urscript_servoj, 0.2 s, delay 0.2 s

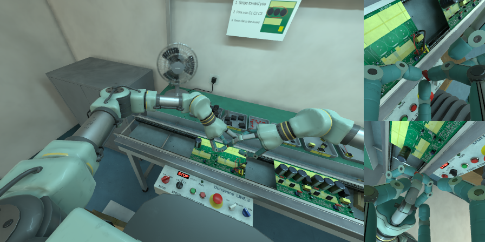R joints 89 41 -96 101 -79 56 33, 503 -19 251, -1 66 -75, -100 -1 0, 44, tips 0 -31 146, 26 15 146, -26 15 147. L joints 83 30 -94 94 -90 56 -49, 516 14 204, 0 -66 -75, 0 -75 66, 11, tips 0 14 132, 11 -6 132, -11 -6 132. Torso joints 370. Base. Head 22 42. Camera 104 74 684, 68 26 -68, 38 -93 3
servoj([1.5518, 0.7151, -1.6819, 1.7610, -1.3856, 0.9730, 0.5689]) # right
rq_move(176) # right
set_thumb([0.000, -0.031, 0.146]) # right
set_index([0.026, 0.015, 0.146]) # right
set_middle([-0.026, 0.015, 0.147]) # right
servoj([1.4472, 0.5238, -1.6399, 1.6485, -1.5790, 0.9805, -0.8569]) # left
rq_move(236) # left
set_thumb([0.000, 0.014, 0.132]) # left
set_index([0.011, -0.006, 0.132]) # left
set_middle([-0.011, -0.006, 0.132]) # left
set_torso([0.370])
set_base([0.000, 0.000, 0.0000])
set_head([0.3850, 0.7342])

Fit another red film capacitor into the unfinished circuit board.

servoj([1.3970, 0.6037, -1.6731, 1.5049, -1.3592, 0.9532, 0.3700]) # right
rq_move(175) # right
set_middle([-0.027, 0.015, 0.146]) # right
servoj([1.3074, 0.4430, -1.6306, 1.3608, -1.5081, 0.9708, -1.1321]) # left
rq_move(255) # left
set_thumb([0.000, 0.010, 0.130]) # left
set_index([0.009, -0.004, 0.130]) # left
set_middle([-0.009, -0.003, 0.129]) # left
set_head([0.3839, 0.7341])
